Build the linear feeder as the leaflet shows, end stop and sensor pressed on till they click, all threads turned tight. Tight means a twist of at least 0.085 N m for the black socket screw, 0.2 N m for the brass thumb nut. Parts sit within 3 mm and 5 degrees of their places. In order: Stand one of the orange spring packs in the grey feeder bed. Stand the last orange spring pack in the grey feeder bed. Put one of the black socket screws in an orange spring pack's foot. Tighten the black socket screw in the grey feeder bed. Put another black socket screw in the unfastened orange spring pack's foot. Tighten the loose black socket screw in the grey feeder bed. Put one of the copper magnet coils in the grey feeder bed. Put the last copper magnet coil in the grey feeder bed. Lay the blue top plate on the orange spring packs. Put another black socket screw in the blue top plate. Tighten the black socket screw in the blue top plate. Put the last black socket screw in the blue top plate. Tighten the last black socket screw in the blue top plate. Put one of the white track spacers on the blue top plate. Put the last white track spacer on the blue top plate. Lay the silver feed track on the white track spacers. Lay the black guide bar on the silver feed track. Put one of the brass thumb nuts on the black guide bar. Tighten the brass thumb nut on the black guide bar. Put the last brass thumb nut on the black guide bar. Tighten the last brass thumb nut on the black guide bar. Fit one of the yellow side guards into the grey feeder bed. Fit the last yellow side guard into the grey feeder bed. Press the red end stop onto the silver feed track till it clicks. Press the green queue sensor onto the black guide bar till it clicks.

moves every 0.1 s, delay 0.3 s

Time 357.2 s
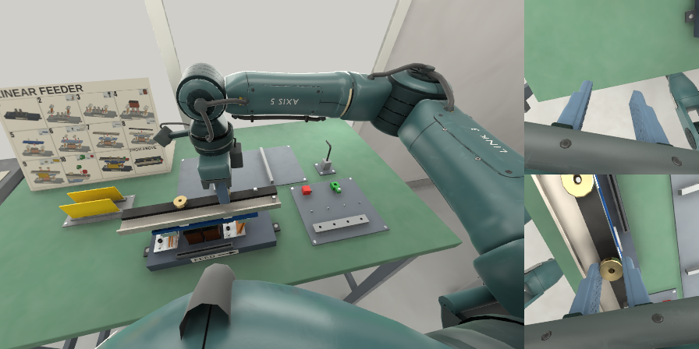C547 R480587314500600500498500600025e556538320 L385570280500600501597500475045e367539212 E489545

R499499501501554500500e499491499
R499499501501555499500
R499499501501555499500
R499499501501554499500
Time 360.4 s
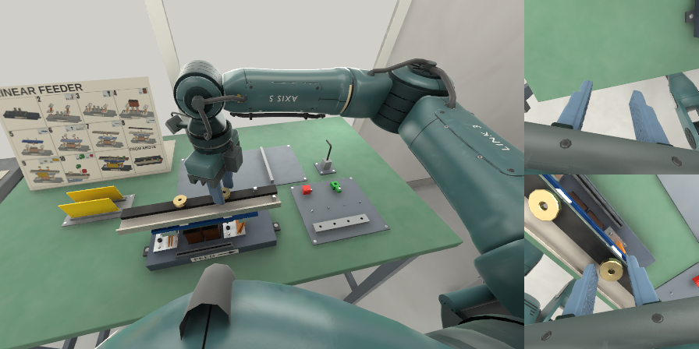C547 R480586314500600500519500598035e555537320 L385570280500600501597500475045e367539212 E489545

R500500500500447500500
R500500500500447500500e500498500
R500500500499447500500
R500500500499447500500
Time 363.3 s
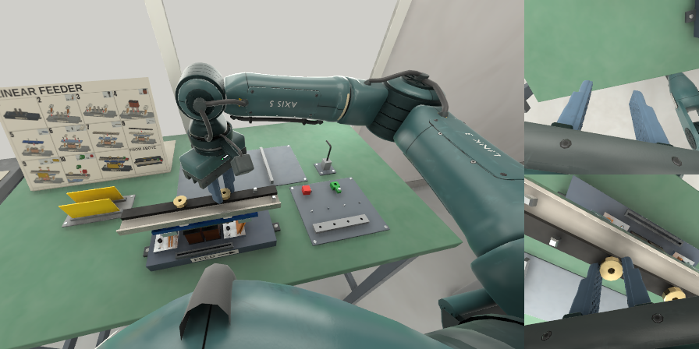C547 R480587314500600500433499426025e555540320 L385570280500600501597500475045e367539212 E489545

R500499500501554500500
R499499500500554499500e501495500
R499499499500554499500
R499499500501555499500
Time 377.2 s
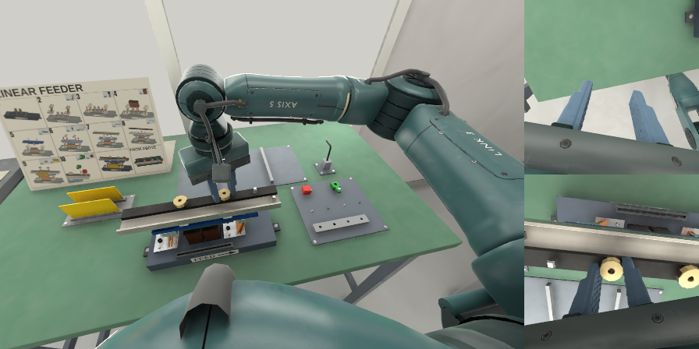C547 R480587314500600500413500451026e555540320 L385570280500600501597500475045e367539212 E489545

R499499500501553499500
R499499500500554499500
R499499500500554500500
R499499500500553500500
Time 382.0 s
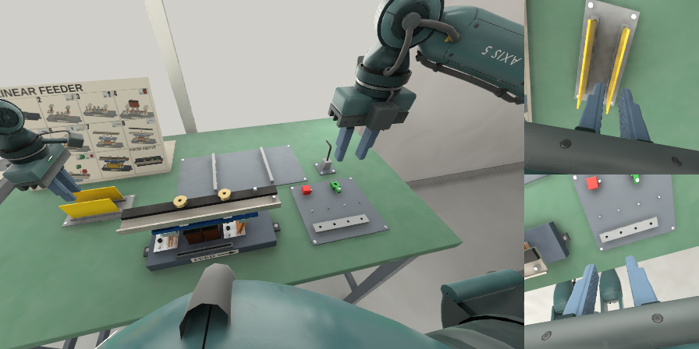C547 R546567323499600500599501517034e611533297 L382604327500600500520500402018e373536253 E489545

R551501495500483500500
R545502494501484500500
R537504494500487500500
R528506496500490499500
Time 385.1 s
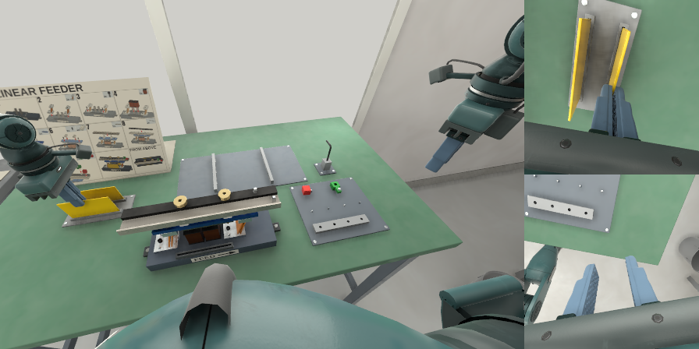C547 R587570321500600500580500559034e631540265 L383608326500600500521500402002e373538253 E489545

L539459485
L542461484500500499500
L544463484
L546465483501500499500
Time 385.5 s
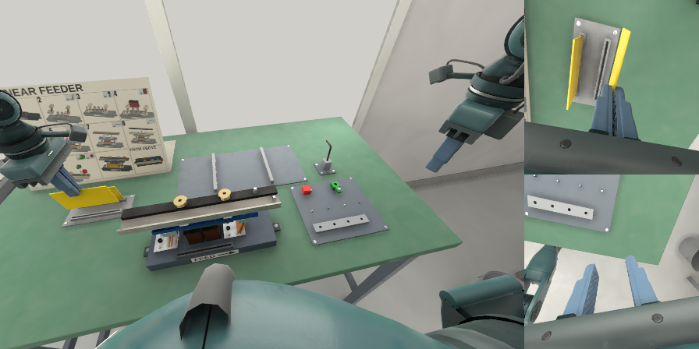C547 R587570321500600500580500559034e631540265 L393593322500600501521501402002e372532250 E489545

L548467483
L549470482e509481510
L550474481500500499500e512479513
L553479481501500499500e514479515
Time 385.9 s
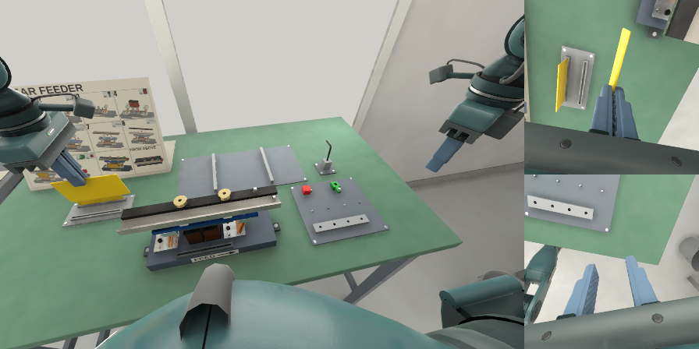C547 R587570321500600500580500559034e631540265 L412576315501600502521502402002e373527250 E489545

L555486480
L555495480501500499500
L553509481
L549524482
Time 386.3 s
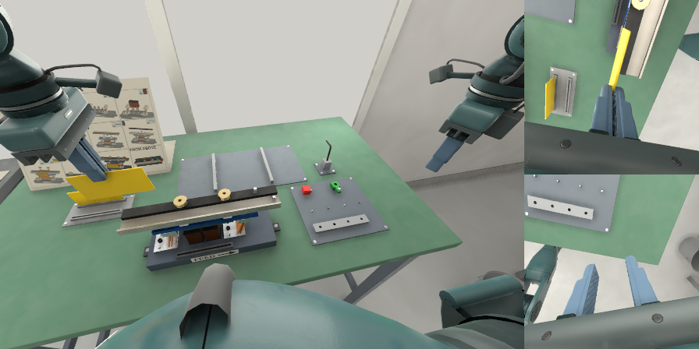C547 R587570321500600500580500559034e631540265 L434565307501600504521504402002e378518255 E489545

L539539487500500498500e520503526
L529549491
L519551494501500499500
L511548496
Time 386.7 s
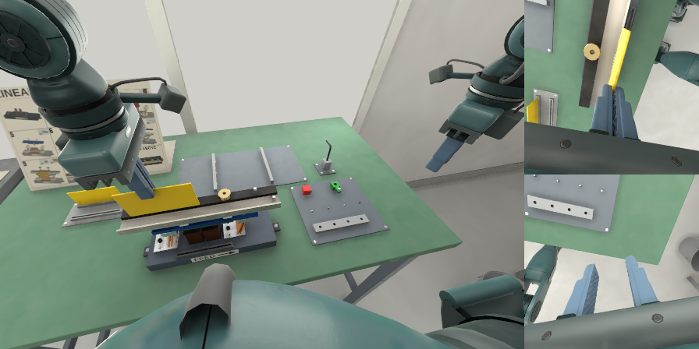C547 R587570321500600500580500559034e630540265 L457568298501600505521505402002e388513267 E489545

L506540497
L502531499e504513508
L501521500
L500513500
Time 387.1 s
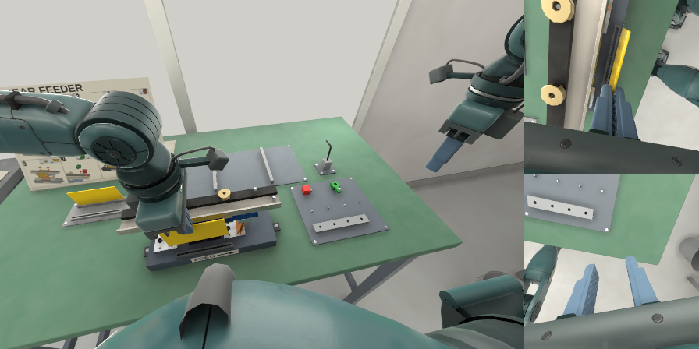C547 R587570321500600500580500559034e630540265 L467589295502600506521505402002e394520276 E489545

L500507500
hold
hold
hold
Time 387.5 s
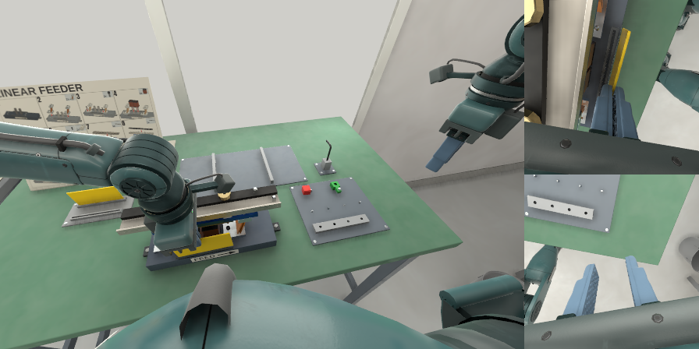C547 R587570321500600500580500559034e630540265 L467600294502600506521505402002e395524279 E489545

L500500501
L500501503499500499500
L500501504
L500501504500500499500
L500502504500500499500
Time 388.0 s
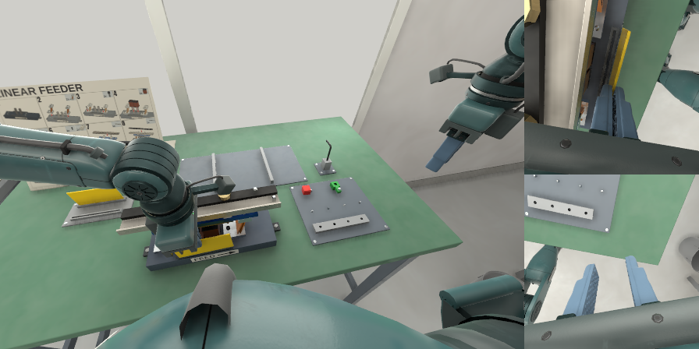C547 R587570321500600500580500559034e631540265 L467600295502600506521505402002e395525279 E489545

L500502504
L500503503
L500503501
L499503500
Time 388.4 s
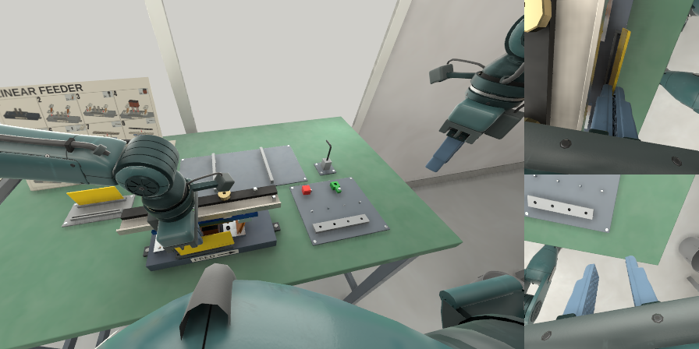C547 R587570321500600500580500559034e631540265 L467601297504600505521504402002e395526279 E489545

L498502500
L497502501
L496502501
L497501501500500499500
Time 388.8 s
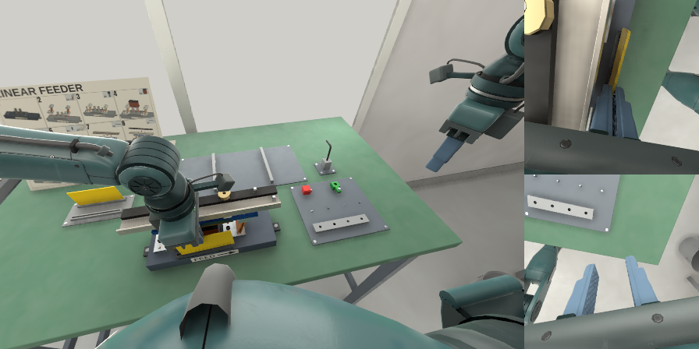C547 R586570321500600500580500559034e630540265 L467602297504600505521504402002e395526280 E489545

L498500500
L498500501
L497500501
L497500501
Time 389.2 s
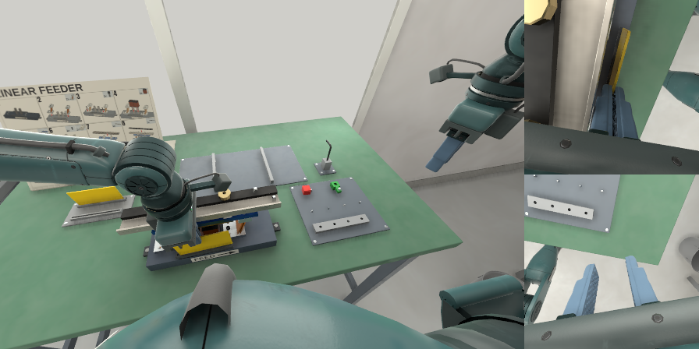C547 R587570321500600500580500559034e631540265 L466602297505600504521503402002e394527279 E489545

L497500500
L498501499
L498501499
L499501499500500501500
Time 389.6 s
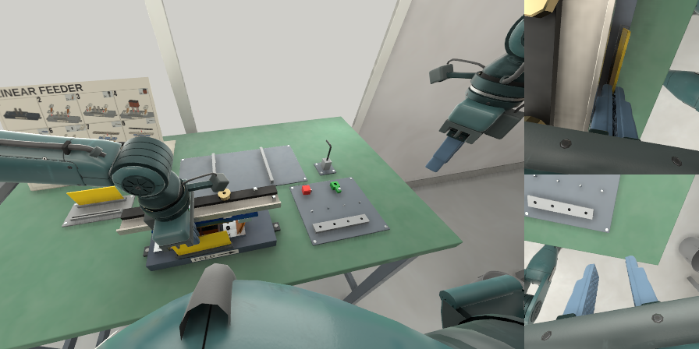C547 R587570321500600500580500559034e631540265 L465603297505600504521503402002e393527278 E489545

L500501499499500503500
L500502500499500504500
L501502500499500504500
L501503500
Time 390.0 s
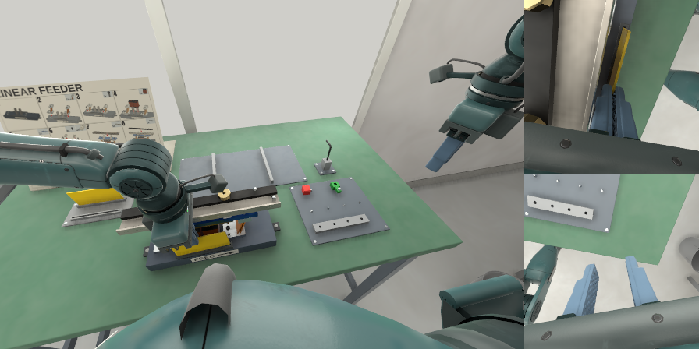C547 R587570321500600500580500559034e630540265 L465603297504600505521504402002e392527277 E489545

L501504500
L501504500500500501500
L500503500
L500503500
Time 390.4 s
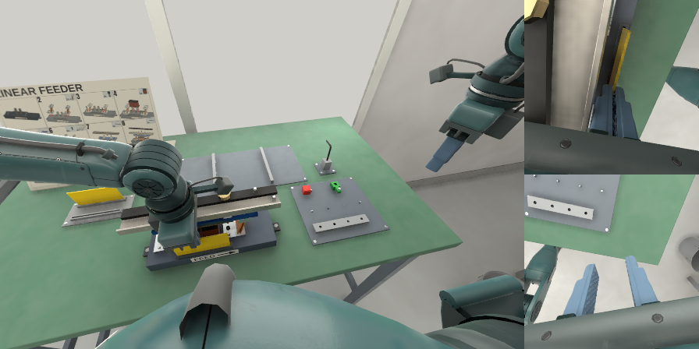C547 R587570321500600500580500559034e630540265 L465604297500600504521504402002e395527280 E489545

hold
hold
L500500500
hold
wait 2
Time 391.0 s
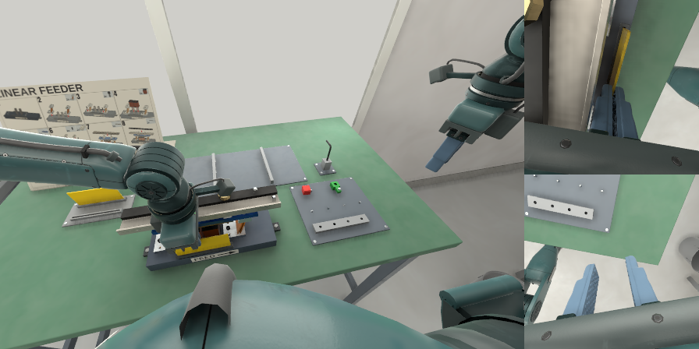C547 R587570321500600500580500559034e630540265 L465605297499600504521504402002e396527281 E489545

L500500500500500500510
L500500500500500500506
L500501500501500500500
L500501502504500501500
L500501501506500501500
L499499501508500502500
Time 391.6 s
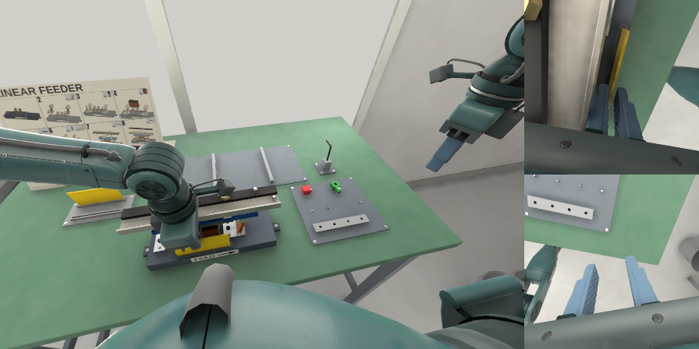C547 R587570321500600500580500559034e631540265 L465605297499600504521504402007e396527281 E489545

L499498502509500502500
L500499502508500501500
L500499501505500501500
hold
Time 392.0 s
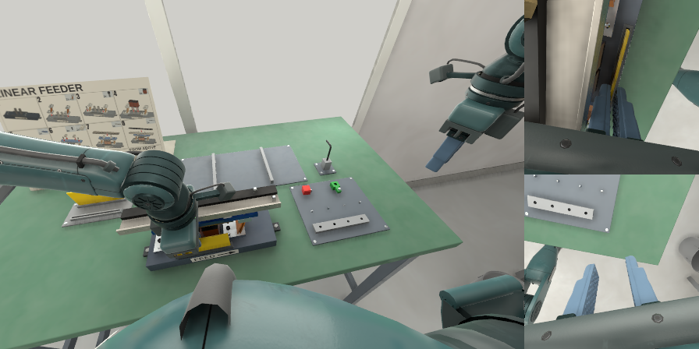C547 R587570321500600500580500559034e631540265 L465605297497599512521513403005e396527281 E489545

L500500500500500500506
hold
L500501500500500500500
hold
